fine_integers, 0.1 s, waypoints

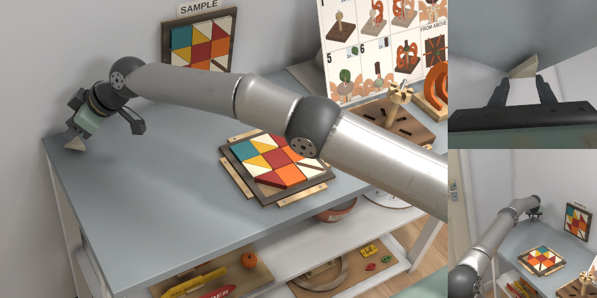R 753 503 37, 41 49 -77, -77 64 0, 46. Camera -87 681 823, 58 -40 -70, -50 -86 8
75255,50251,3709,-10476,22523,3830,4649

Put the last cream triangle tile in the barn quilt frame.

72385,47290,5709,-10596,22481,3758,4061
